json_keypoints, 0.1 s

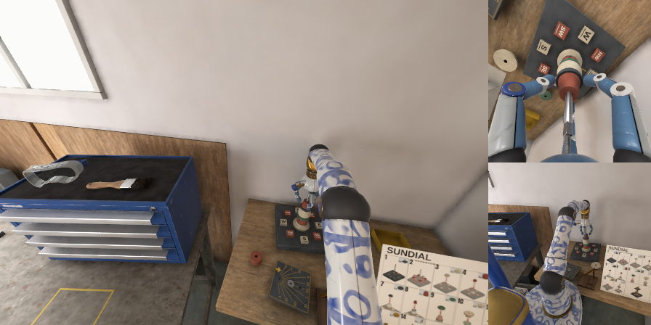R 652 22 198, 0 -1 -100, 99 12 0, 51, tips 0 -34 146, 29 17 147, -29 17 147. Base. Camera 27 171 771, 82 19 -53, 23 -97 0
{"arm": {"points": [652.1, 23.5, 318.1, 616.5, 17.6, 198.2, 687.0, 26.3, 197.9], "thumb": [0.0, -33.6, 146.3], "index": [28.9, 16.6, 146.9], "middle": [-29.2, 16.8, 146.7]}, "base": [0.0, 0.0, 0.000]}

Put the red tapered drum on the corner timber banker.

{"arm": {"points": [652.1, 23.4, 318.3, 625.1, 18.6, 198.5, 678.5, 25.2, 198.2], "thumb": [0.0, -24.0, 146.3], "index": [19.3, 11.0, 146.9], "middle": [-19.6, 11.7, 146.7]}, "base": [0.1, 0.1, 0.000]}
